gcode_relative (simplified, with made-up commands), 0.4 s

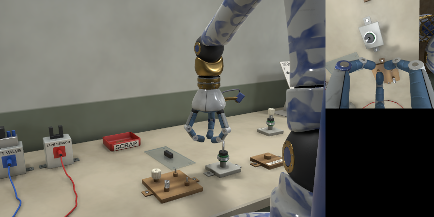R 430 -61 109, 1 -1 -100, -70 71 -1, 22, tips 0 -19 133, 16 9 132, -16 9 132. Base. Camera -187 387 379, 87 -44 -23, -45 -89 -3

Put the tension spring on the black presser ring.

G91 G1 X-17.1 Y84.0 Z-18.1 A0.2 B-0.1 C-6.4 S22.4
